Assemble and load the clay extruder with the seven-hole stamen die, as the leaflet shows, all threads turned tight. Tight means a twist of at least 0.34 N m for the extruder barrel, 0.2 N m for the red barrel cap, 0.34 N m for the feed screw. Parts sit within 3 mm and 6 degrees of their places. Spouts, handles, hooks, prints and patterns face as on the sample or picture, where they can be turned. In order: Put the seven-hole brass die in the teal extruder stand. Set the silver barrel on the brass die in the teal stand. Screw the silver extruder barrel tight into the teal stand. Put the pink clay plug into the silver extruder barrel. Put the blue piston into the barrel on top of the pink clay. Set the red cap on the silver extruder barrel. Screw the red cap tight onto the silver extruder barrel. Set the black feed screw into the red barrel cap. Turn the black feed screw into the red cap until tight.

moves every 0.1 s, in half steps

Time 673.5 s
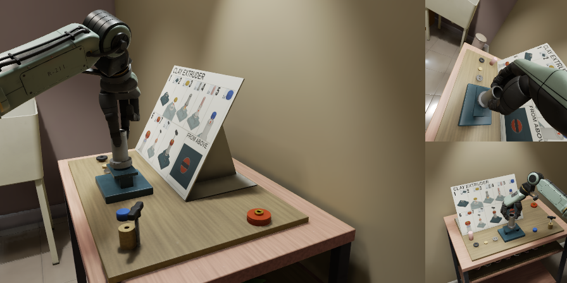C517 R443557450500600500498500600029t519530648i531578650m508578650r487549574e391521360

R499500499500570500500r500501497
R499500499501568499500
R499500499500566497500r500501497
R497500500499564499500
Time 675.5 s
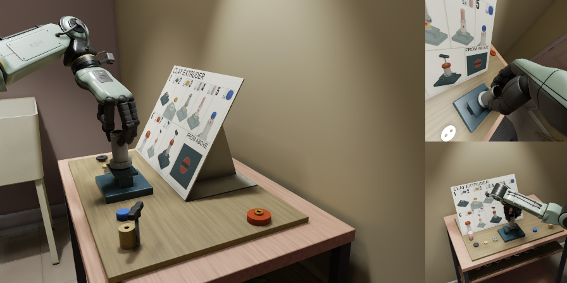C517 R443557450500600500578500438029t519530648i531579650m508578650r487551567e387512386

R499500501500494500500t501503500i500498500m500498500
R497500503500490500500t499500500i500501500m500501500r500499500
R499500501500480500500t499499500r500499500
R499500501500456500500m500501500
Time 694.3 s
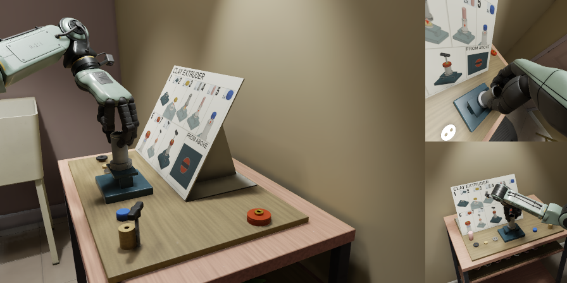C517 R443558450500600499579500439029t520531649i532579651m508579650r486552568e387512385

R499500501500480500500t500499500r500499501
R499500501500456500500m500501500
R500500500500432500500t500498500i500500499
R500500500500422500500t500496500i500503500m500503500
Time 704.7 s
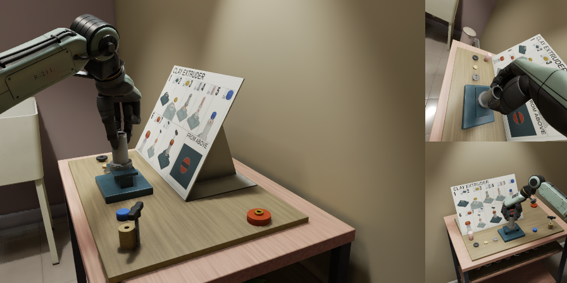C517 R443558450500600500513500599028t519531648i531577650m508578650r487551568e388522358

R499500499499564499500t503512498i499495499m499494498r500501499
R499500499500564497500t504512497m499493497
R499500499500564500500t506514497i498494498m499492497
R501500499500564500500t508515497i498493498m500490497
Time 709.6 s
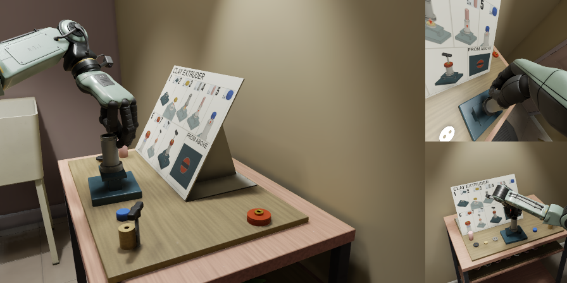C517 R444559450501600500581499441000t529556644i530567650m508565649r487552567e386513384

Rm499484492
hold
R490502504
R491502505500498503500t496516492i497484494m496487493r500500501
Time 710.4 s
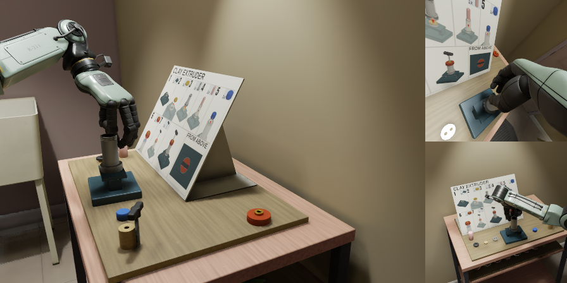C517 R443559450500600499582500443026t521535647i532581651m509579649r487550577e386513384

R496500498500476500500t496478502
R500500500500456500500t499494500m499504500
R501500499501436501500t500501500
R501500499501422501500t501504500i500499500m500499500
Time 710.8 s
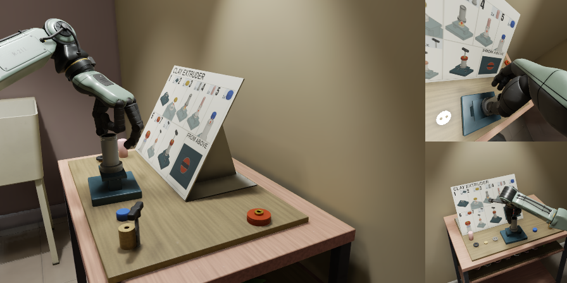C517 R443559450500600500598500478044t520523648i531586651m508586650r487548580e383517376

R499500499500418500500t501503500
R497500497500420500500t498505500i500499499
R500500494500426500500t495505500
R503500492501430499500t491505500
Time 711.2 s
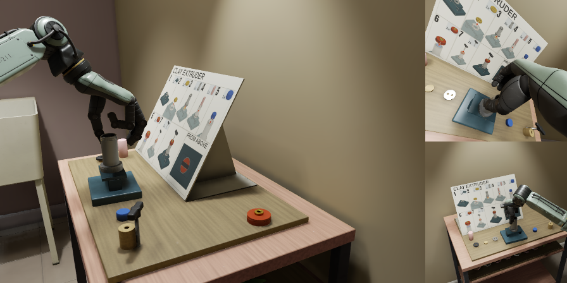C517 R442559451500600499594500535041t529525649i531585650m508585650r487548580e380522362

R504502490500430500500t488505499
R506502489500432500500t486504499
R507500490501434501500t484503499
R507500493501436501500t483503498
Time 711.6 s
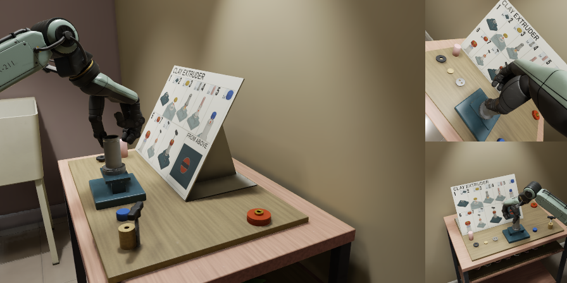C517 R442559451500600499565500576038t525528649i531585650m508585650r487548580e380524356

R509500495501436501500i500501500
R507498496500448500500t494500499i500497500m500496500
R509498497501466499500t497498500i500496500m500495500
R509498497501480501500m500495500
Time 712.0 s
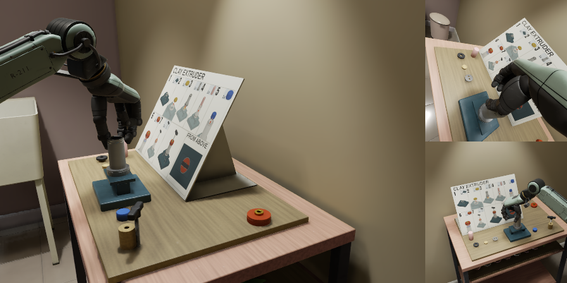C517 R442559450501600500538500592034t525529648i531582650m508581650r487548580e383524355

R507498496500488503500t495498500i500496500m500495500
R506498497500504500500i500496500m500495500
R504500499500524500500i500496500m500495500
R504500499500534500500i500496500m500495500
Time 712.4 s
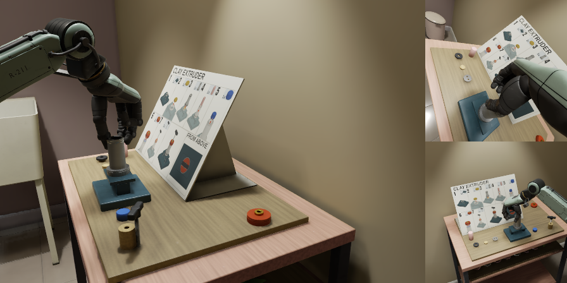C517 R442559450500600500547500588030t523528648i531578650m508576650r487548580e383524355

R504502499500536500500i500496500m500495500
R501502499500536500500i500496500m500495500
R500502500500536500500i500496500m500495500
R500502500500538500500i500496500m500495500
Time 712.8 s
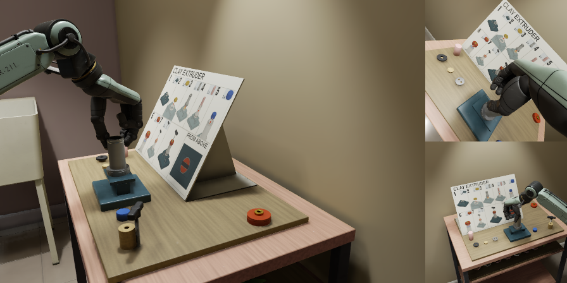C517 R443559450500600500570500572025t519527648i531573650m508569650r487548580e380524355

R500502500500538500500i500496500m500495500
R500500500500526500500i500496500m500495500
R499500501499510499500i500496500m500495500
R500500500i500496500
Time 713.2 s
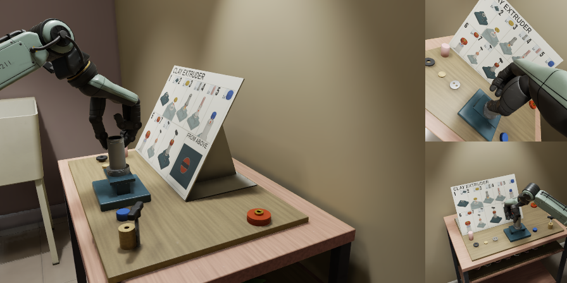C517 R443559450501600500580499560020t519527648i531568650m508563650r487548580e380524356

R500500500500500500500i500495500
Ri500495500m500499500
Rt500503500i500497500
Rt501513498i499496498m499495497r500500499
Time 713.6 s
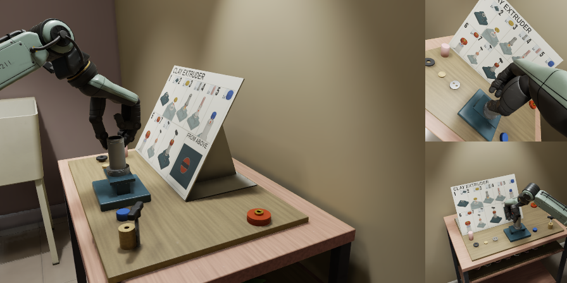C517 R443559450501600500580499560015t519528648i531563650m508562650r487548580e380524356

R500500500499510501500t500505500i500498500m500499500r500501500
R500500500499524501500t500505500m500501500
R500500500500530500500t500503501r500500501
R500500500500532500500t500505501
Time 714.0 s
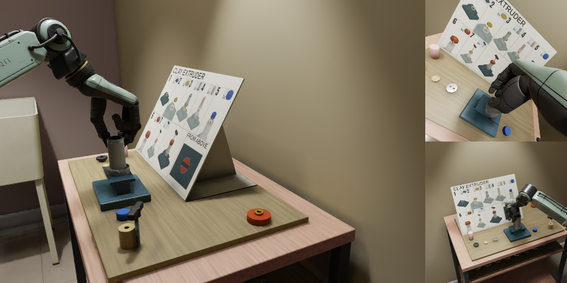C517 R443559450500600500589500545007t520536648i531562650m508562649r487549580e380523358

R499498501500532500500t500506501
R500498500500532500500t500506500
R500500500499532499500t500507500
R500500500499530499500t500507500
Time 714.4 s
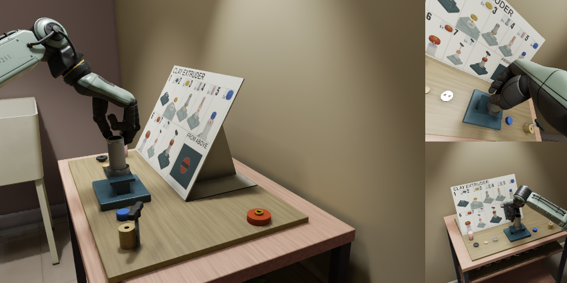C517 R443559450500600500598500522000t520543649i531562650m508562649r487548580e380522362

R500500500500520500500t500506500
R500500500500508500500t500506500
Rt501512496i498495498m499495498r500500498
Rt502524490i497489495m499489494r500500496
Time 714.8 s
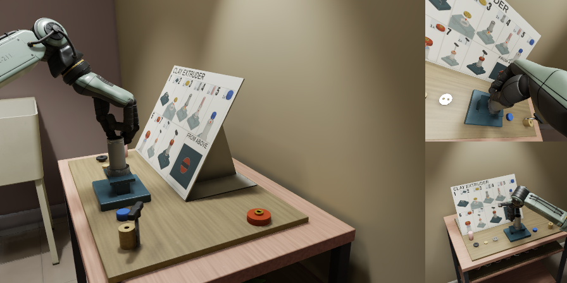C517 R443559450500600500599500515000t520550648i530561650m508561649r487548579e380522364

Rt503527487i496487494m499487493
R500500500500502500500t503521491i497489496m499490495r500500496
R500500500500512500500t502512494i499493497m498494497r500500497
R500500500500526500500t501504498i500497499m498498500r500500497
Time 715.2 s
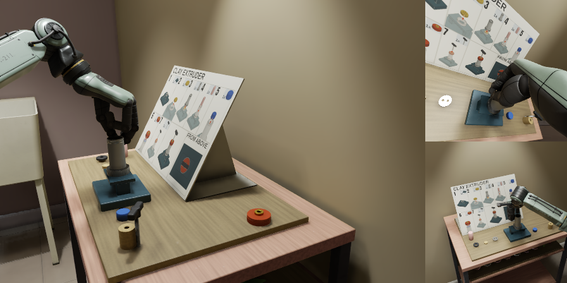C517 R443559450500600500600500509000t520552647i531561650m507560649r487548574e381522365

R499500499500532500500t500499500i501500500m500501501r500500497
R499500499499532501500t500499500r500501497
R500500497499532501500
R500500497500532500500r500501499
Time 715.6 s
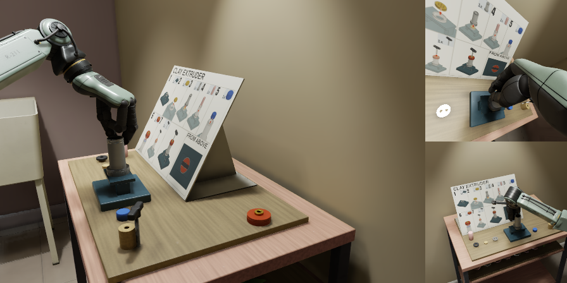C517 R443559450500600500599500484000t520549648i531562650m508562650r487549571e382519371

R499500499500532500500r500501501
R497500497499530501500
R497500497499520501500
Rt501506499i499497499m499495498r500499501
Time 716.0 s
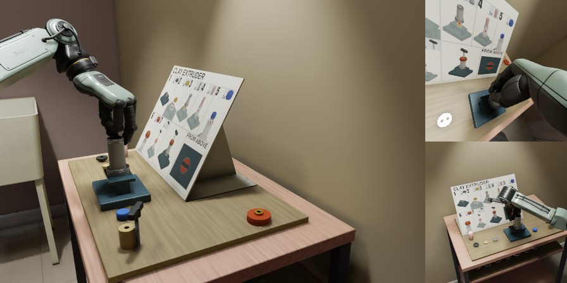C517 R443559451500600500594500467000t519549647i531562650m508564651r487550572e383517377

Rt503518493i497491496m499488494
Rt504524490i496488495m498485492r500501498
Rt503517493i497491496m499488494r500501497
Rt503507496i499498498m500495496r500500499
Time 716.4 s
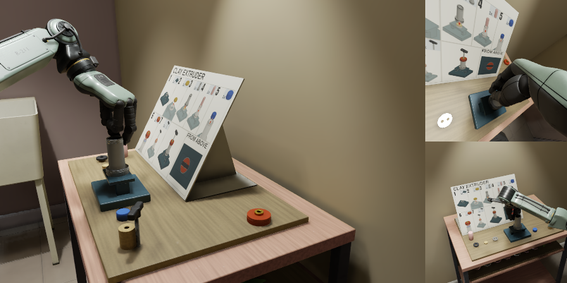C517 R443559451500600500594500467000t519554646i530561650m507562650r487550570e384517377

R496500493500498500500t502488501i502512501m501512500r500498505
R497500494500494500500t500474501i502519501m500521500r500499507
R499500496500492500500t500473502i501521501r500499507
R501498496500484500500t499482501i500515500m500522501r500500505
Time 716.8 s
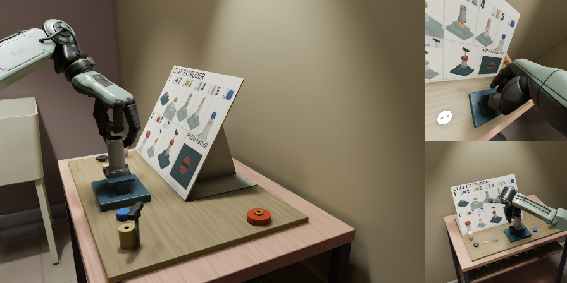C517 R442559450500600500596500472032t519529648i532581651m508581650r487549578e383518376

R501498496500468500500m500515500
R501500499500446500500m500506500
R500498500500430500500t500500501m500498501
R499498499500424500500t500501501i499500500m500495501
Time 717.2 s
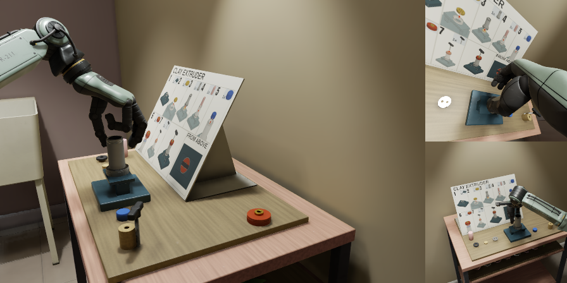C517 R443559450500600499599501514042t519526648i532586650m508589650r487549580e381521367

R500498500501426499500m500496500
R500500500503430500500
R500500500503434500500
R500498500501436499500
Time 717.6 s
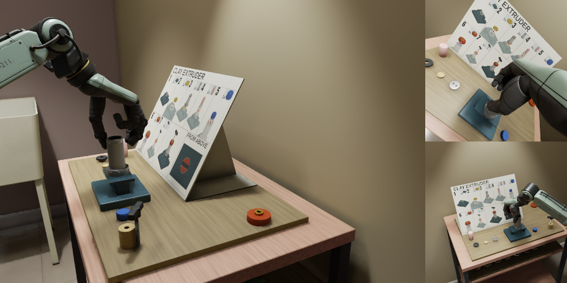C517 R442559450500600499579500562040t519527649i531586650m508586650r487549580e380524357

R501498501500436500500
R501500499501438501500
R503498500501442501500t500502500i500497500m500498500
R504498499501456501500t498501500i500494500m500495500
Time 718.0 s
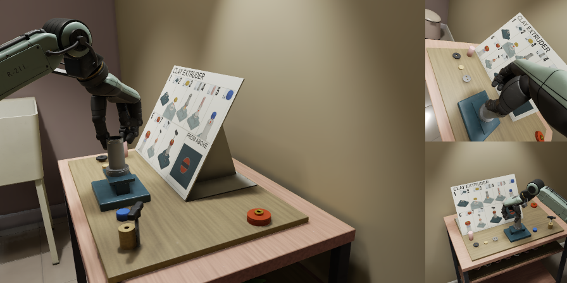C517 R442559450500600499544500590039t525526649i531584650m508585650r487549580e382524355

R506500497501472501500i500494500m500495500
R506500497500486500500i500494500m500495500
Ri500494500m500495500
R507502499500512500500i500494500m500495500
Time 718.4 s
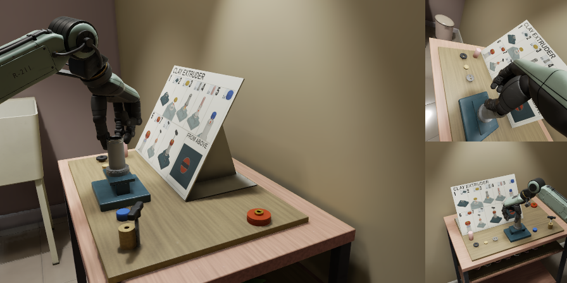C517 R442558450501600500537500593031t526527649i531576650m508578650r487549580e384523355

R507502499500528500500i500494500m500495500
R507502499501536501500i500493500m500495500
R504502499501538501500i500493500m500495500
R501502499500538500500i500493500m500495500
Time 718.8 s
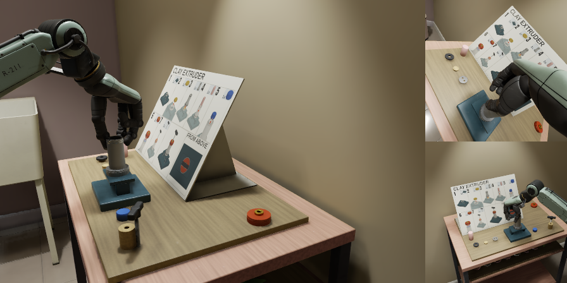C517 R442559450500600500561500579024t522527649i531568651m508572650r487549580e381524355

R501504499500538500500i500493500m500495500
R503502500500538500500m500495500
R500502500499534499500i500496499m500495500
R499500501499520499500m500495500
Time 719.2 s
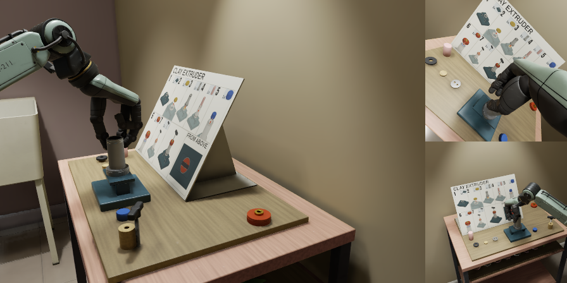C517 R443559450500600500579500561017t520527649i531562650m508566650r487549580e380524356

R499500501500508500500t500507499i500498499m500499499
Rt501518497i498494498m500495497r500500498
Rt500507500i500501500m500498500r500499500
Rt499505501
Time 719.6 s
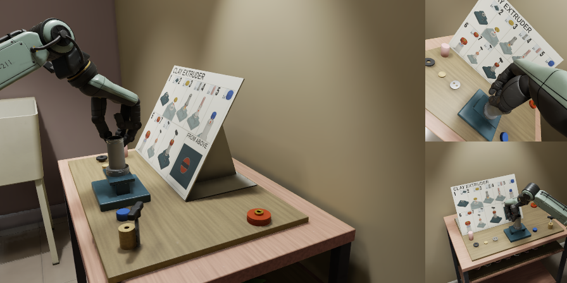C517 R443559450500600500580500560003t520539648i530559649m508562649r487548579e380524356

Rt499502501r500500501
Rt499506500
Ri500507500m500507500
R497500497500498500500t500499500i500511500m500510500
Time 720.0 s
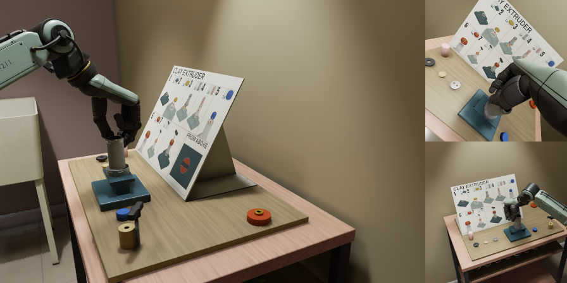C517 R443559450500600500580500560003t519543649i531565650m508565650r487548580e380524356

R493500496500496500500t500494500i500513500m500513500
R492500494500496500500t500490500i500512500m500512500
R492500494500496500500t500489500i500512500m500512500
R490500496500496500500t500488500i500511500m500511500
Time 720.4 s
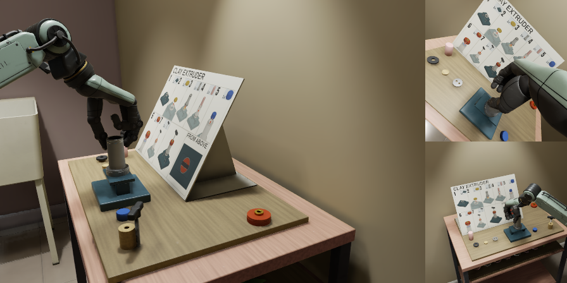C517 R441559449500600500578500562030t519532649i531581650m508581650r487548580e379524355

R490500496500496500500t500488500i500511500m500511500
R492500494500496500500i500508500m500508500
R492500494500496500500
R492500494500496500500
